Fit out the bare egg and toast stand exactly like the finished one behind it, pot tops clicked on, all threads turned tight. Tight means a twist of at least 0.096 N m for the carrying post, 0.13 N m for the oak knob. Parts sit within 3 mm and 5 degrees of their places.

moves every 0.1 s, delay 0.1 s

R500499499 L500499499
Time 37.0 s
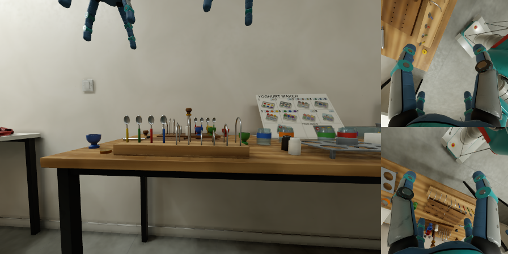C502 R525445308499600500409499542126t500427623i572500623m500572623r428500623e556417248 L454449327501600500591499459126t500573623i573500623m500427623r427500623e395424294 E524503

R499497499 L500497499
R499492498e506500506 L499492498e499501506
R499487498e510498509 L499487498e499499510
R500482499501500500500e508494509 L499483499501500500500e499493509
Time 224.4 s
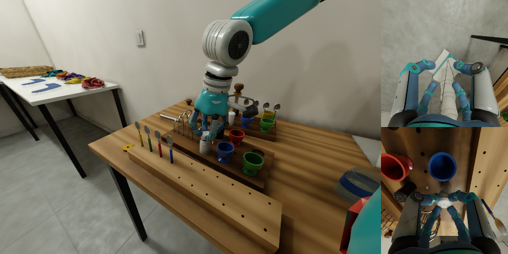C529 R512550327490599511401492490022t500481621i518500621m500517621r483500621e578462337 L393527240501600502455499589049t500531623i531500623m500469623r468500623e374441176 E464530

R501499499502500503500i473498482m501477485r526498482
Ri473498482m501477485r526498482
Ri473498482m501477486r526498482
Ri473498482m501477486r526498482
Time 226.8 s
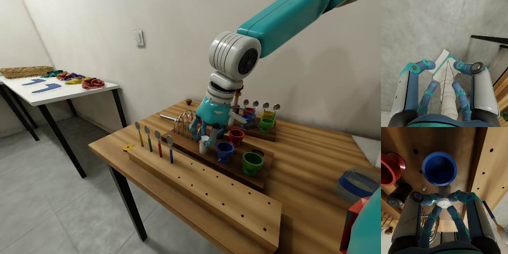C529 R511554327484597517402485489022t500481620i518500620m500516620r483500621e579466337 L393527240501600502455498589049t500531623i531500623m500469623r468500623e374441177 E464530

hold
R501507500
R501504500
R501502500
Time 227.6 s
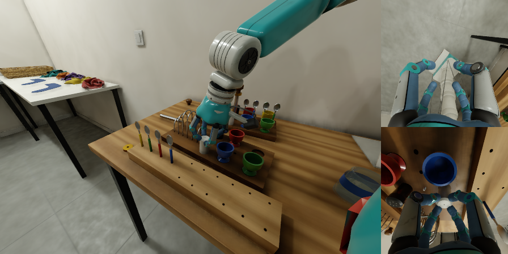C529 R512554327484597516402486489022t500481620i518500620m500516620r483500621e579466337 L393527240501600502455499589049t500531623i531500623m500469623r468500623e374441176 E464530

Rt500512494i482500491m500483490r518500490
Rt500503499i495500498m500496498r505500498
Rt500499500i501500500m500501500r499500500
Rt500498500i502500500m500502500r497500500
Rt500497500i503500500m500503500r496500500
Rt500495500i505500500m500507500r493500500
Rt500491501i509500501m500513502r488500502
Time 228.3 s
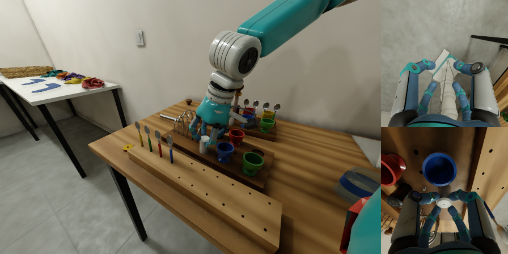C529 R512554327484597516402486489028t500478621i522500621m500519620r480500621e579466337 L393527240501600502455499589049t500531623i531500623m500469623r468500623e374441176 E464530

Rt500493502i508500502m500514503r489500502
Rt500495502i506500502m500508502
Ri504500501
Rt500499500
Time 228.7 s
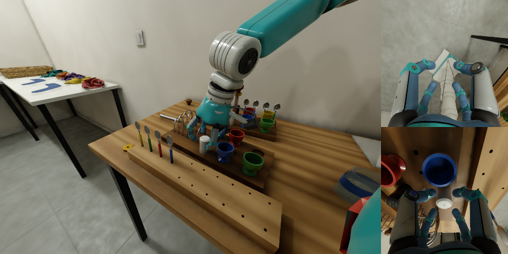C529 R512554327484597516402486489049t500469623i531500623m500531623r469500623e579466337 L393527240501600502455499589049t500531623i531500623m500469623r468500623e374441176 E464530

Rt500499500
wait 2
R500493500
R500487500500499500500t500504500i496500500m500496500r503500500
R498481499500492498500t500511500i489500500m500489500r511500500
R494477498501483496500t500506498i492500498m500492498r508500498e492481499
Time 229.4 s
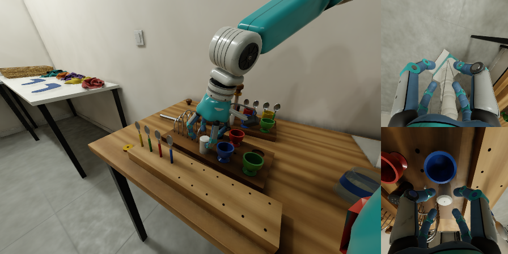C529 R511551327484597516402486487046t500470623i530500623m500530623r470500623e580463336 L393527240501600502455499589049t500531623i531500623m500469623r468500623e374441176 E464530

R487476496502474494500t500502500i498500500m500498500r502500500
R482478494502469492500t500504500i496500500m500496500r504500500
R479480493501467492500t500502501i498500501m500498501r502500501
R476481493500466492500t500504501i496500501m500496501r503500501
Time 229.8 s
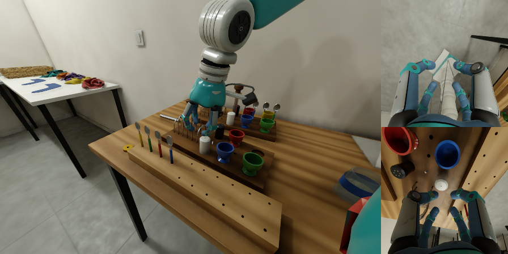C529 R506543325487598513411494455035t500476623i524500623m500524623r475500622e574457337 L393527240501600502455499589049t500531623i531500623m500469623r468500623e374441176 E464530

R476482492500465493500t500503499i495500499m500495499r505500499
R475483492500465494500t500513494i482500492m500482492r517500492
R475485492500465494500t500501500i499500500m500499500r501500500
R474485492499465494500
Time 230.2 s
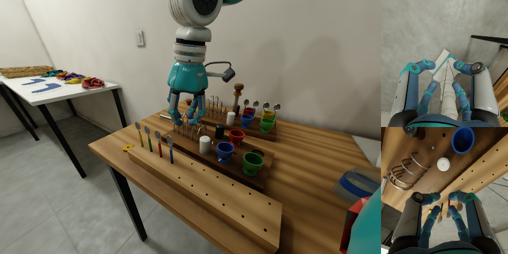C529 R496535322493599507445502417022t500482622i517500622m500517622r482500621e563452337 L393527240501600502455499589049t500531623i531500623m500469623r468500623e374441176 E464530

R474487492498466495500t500494503e471495497
R475491492498467496500t500497501
R480499494498471497500r499500501
R486506496498476498500m500501500
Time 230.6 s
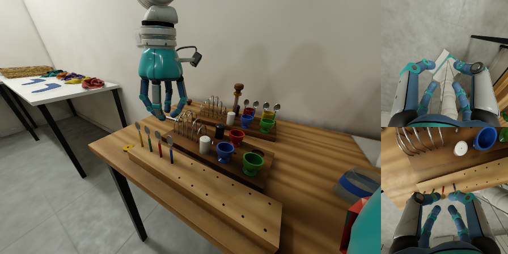C529 R483531319498600501498501400026t500480623i519500623m500519623r480500623e548451336 L393527240501600502455499589049t500531623i531500623m500469623r468500623e374441176 E464530

R493510497499486499500
R498510498500495500500
R501506499
R501501500
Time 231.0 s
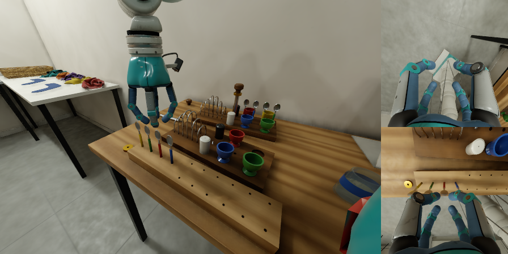C529 R481535318500600499516499401027t500480623i520500623m500520623r480500623e545454336 L393527240501600502455499589049t500531623i531500623m500469623r468500623e374441176 E464530

hold
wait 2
R501504500500499500500
R501511500
R500518499
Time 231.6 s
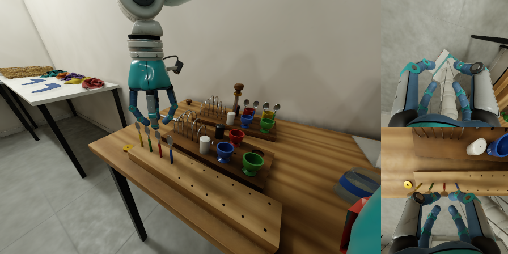C529 R481536318500600500516500401027t500480623i520500623m500520623r480500623e545455336 L393527240501600502455499589049t500531623i531500623m500469623r468500623e374441176 E464530

R500523499
R500525500e492513500
R500524500
R501520499
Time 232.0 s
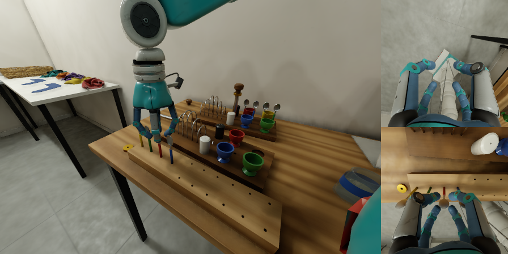C529 R481546318500600500516500401027t500480623i520500623m500520623r480500623e543461337 L393527240501600502455499589049t500531623i531500623m500469623r468500623e374441176 E464530

R501514499
R500506499
R500501499
hold
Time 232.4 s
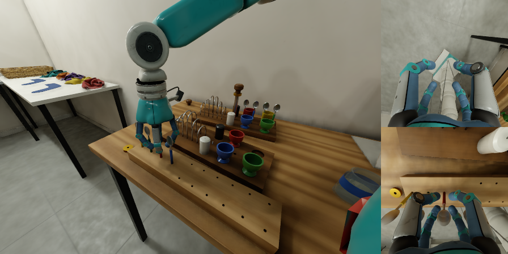C529 R481553318500600500516500401027t500480623i520500623m500520623r480500623e541465337 L393527240501600502455499589049t500531623i531500623m500469623r468500623e374441176 E464530

Rt500504500i496500500m500496500r505500500
Rt500505500i495500500r506500500
Ri495500500m500495500
Rt500505500i495500500m500495500r506500500
